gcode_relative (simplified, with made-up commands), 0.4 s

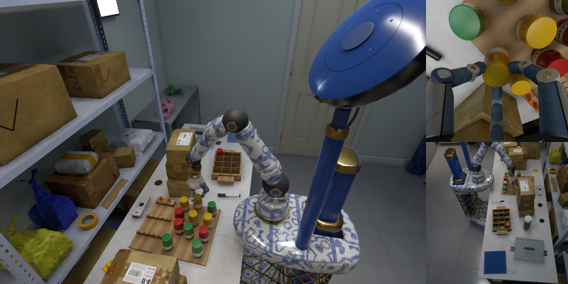R 439 -59 124, 0 0 -100, 94 34 0, 37, tips 0 -27 146, 23 13 146, -23 13 146. Base. Camera 145 749 1041, 20 -81 -56, -98 -21 -3

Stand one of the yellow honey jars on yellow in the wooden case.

G91 G1 X-32.1 Y-69.3 Z41.0 A0.0 B-0.2 C0.0 S22.4
